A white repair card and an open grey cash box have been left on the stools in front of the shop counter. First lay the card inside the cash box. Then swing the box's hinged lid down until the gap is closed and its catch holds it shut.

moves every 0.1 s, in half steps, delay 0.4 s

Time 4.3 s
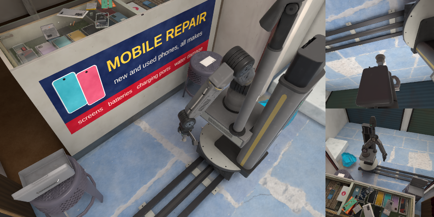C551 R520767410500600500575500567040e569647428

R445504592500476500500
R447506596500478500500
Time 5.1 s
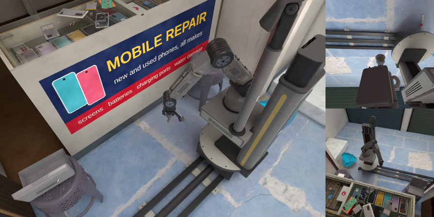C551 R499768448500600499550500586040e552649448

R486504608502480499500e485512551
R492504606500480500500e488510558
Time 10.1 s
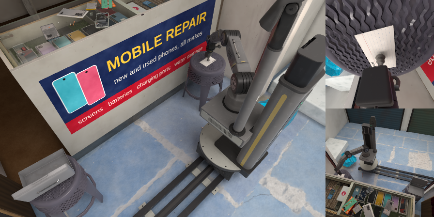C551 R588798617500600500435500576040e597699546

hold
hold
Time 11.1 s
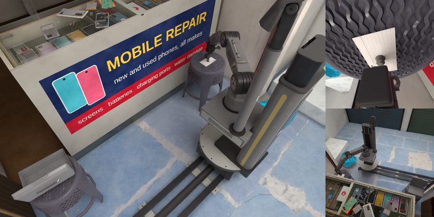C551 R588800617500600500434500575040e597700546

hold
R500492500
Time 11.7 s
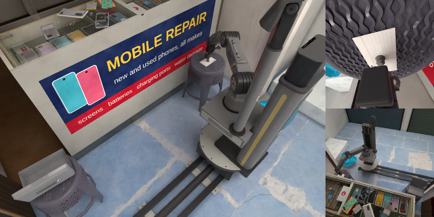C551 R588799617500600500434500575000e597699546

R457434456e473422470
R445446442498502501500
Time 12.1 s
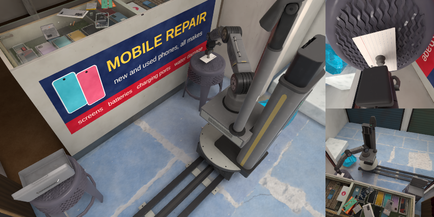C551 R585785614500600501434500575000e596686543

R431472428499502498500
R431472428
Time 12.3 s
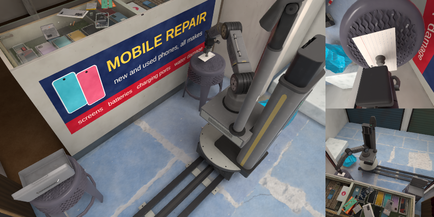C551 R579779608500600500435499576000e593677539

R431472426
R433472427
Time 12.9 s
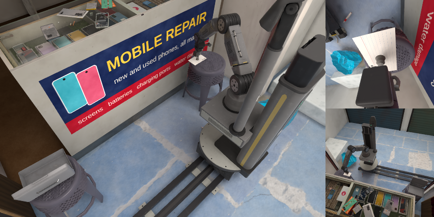C551 R556769583500600500436500576000e581660525

R431472428
R431472428e470478451
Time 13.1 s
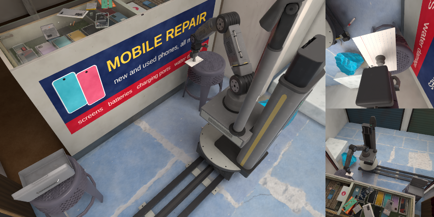C551 R548766575500600500436500577000e578656520

R433472427
R433472427
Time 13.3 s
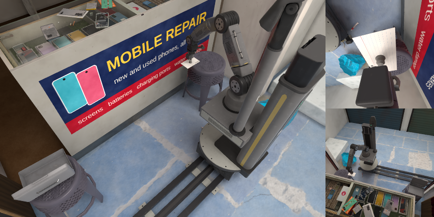C551 R540763567500600500437500578000e575653514

R431470428500502500500
R431472428
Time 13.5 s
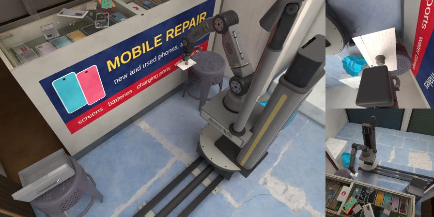C551 R533760559500600500437500578000e572650509

R433472427
R431472426498502501500
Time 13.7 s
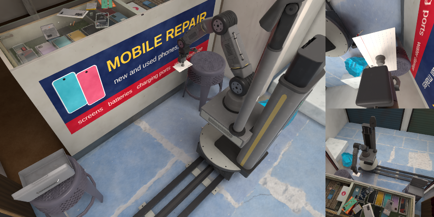C551 R525757551500600500437500578000e570648504

R431472426
R431472428
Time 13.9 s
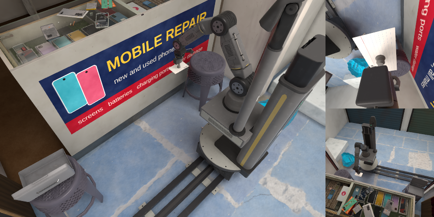C551 R517753543500600501438500578000e567647499

R433472427
R431472428500502500500
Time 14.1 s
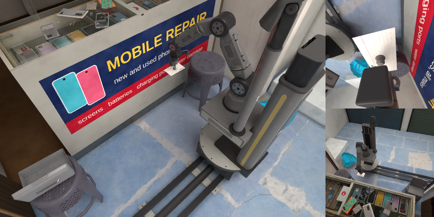C551 R509750534500600500438500579000e565646496

R431472428
R433474427
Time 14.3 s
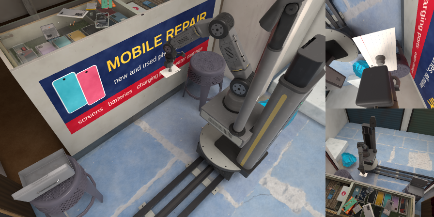C551 R502747526500600500438500579000e563646492

R433472427500502500500
R431472428
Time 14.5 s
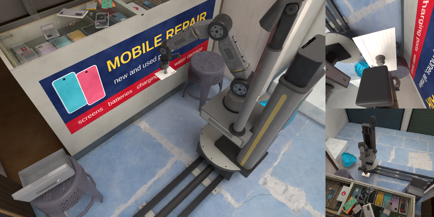C551 R492743516500600500439500579000e561646489

R431472426
R434472429
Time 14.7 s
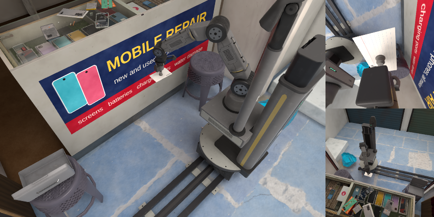C551 R486741510500600500439500579000e558647486

R437474432500502500500
R445478442
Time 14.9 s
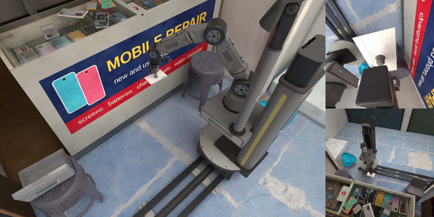C551 R478737502500600500440500580000e554649483

R457484455
R474490471
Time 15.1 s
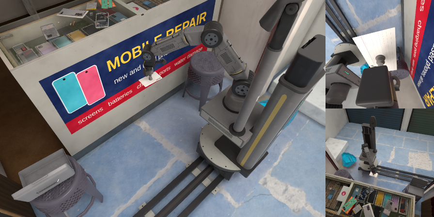C551 R471734494500600500440500580000e550651481

R489496487
hold
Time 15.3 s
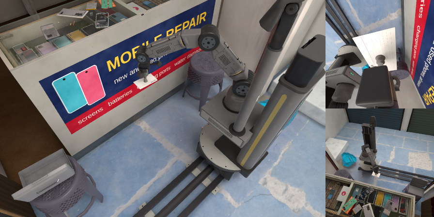C551 R464732487501600500441500580000e546654478

hold
hold
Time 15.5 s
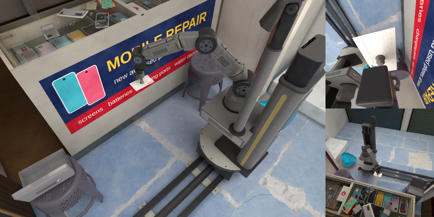C551 R461730484501600500441500580000e544656477

B500502500
B500506500
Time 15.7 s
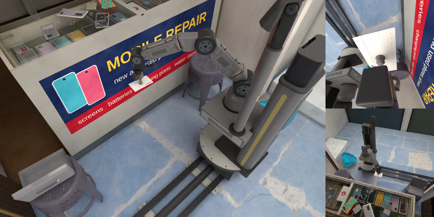C551 R461730483500600500441500580000e544656477

B500512500
B500520500
B500527500
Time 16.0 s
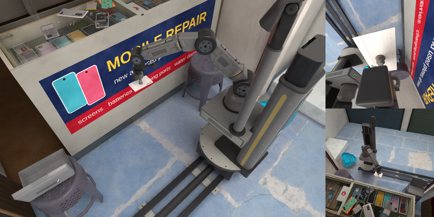C551 R460730483500600500441500580000e544656477

B500532500
B500538500
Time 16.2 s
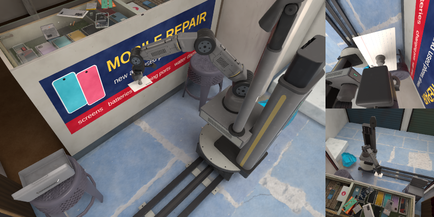C551 R459730482500600500441500580000e542656475

B500543500
B500549500
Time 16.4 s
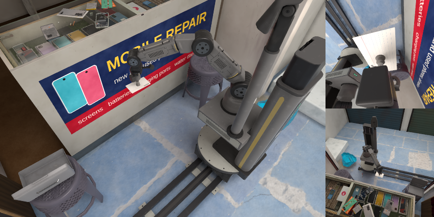C551 R454730478500600500441500580000e538656471

B500553500
B500557500
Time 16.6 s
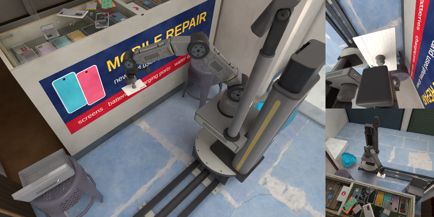C551 R446730471500600500441500580000e531656466

B500561500
B500564500
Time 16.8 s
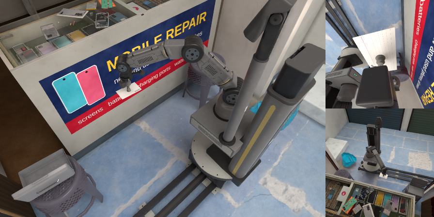C551 R440730465500600500441500580000e523656459

B500566501
B500568501
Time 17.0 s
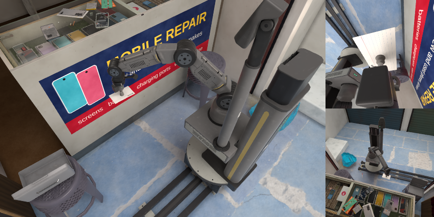C551 R430730457500600500441500580000e514656450

B500569500
B500570500
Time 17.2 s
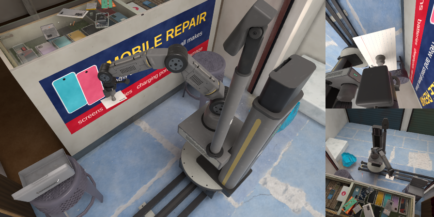C551 R419730447500600500441500580000e503656441

B500570500
B500570500
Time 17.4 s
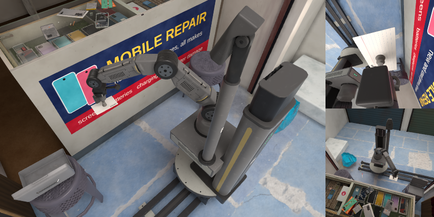C551 R408730437500600500440500580000e491656431

B500569500
B500567500
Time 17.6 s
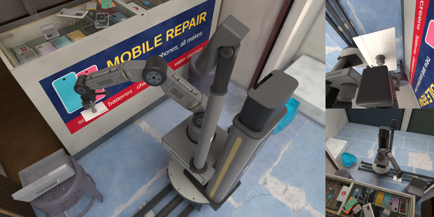C551 R396730427500600500440500580000e479656420

B500564500
B500561500
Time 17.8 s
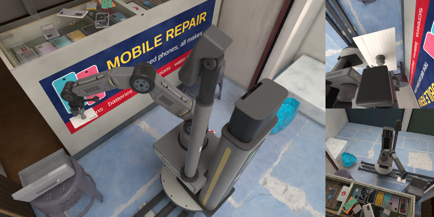C551 R384730416500600500440500580000e467656410

B500557500
B500553500
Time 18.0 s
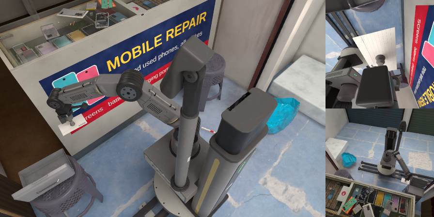C551 R373730406500600500440500580000e456656400

B500548500
B500543500
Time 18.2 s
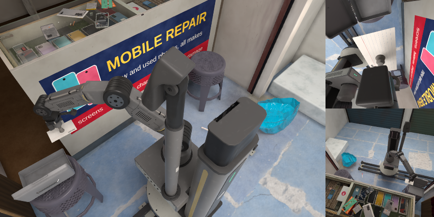C551 R362730397500600500440500580000e445656391

B500538500
B500532500
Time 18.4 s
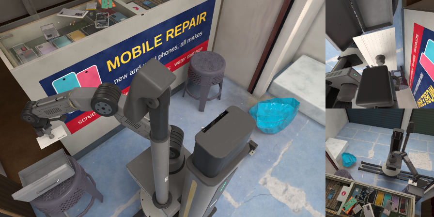C551 R353730389500600500440500580000e436656383

B500526500
B500520500
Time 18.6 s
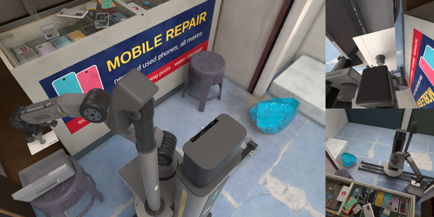C551 R344730381500600500440500580000e429656376

B500513500
B500506500
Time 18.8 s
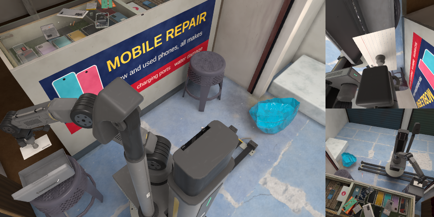C551 R340730378500600500440500580000e423656371

hold
hold
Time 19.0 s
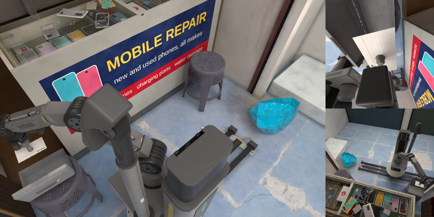C551 R336730374500600500440500580000e420656368

R500520500
R497544499
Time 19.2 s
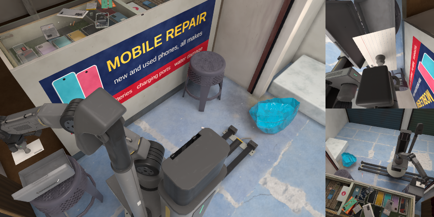C551 R335730374500600500440500580000e418656367

R495570498
R497586497
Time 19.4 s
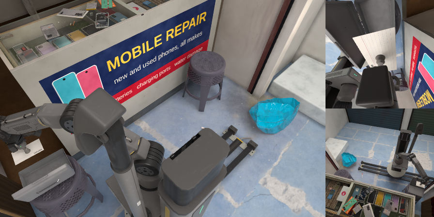C551 R335730374500600500440500580000e419656367

R497598497
R495602498
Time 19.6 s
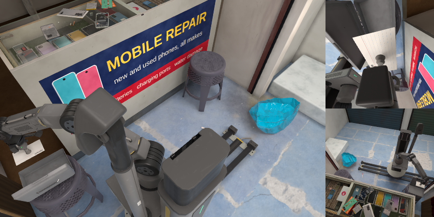C551 R335735374500600500440500580000e417657368

R496600500
R496592500
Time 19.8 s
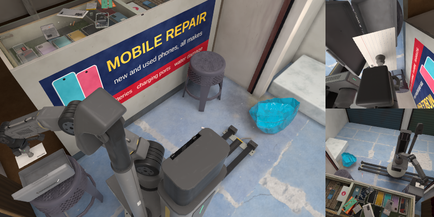C551 R334745373501600500441500580000e414661368

R497574499
R497552499
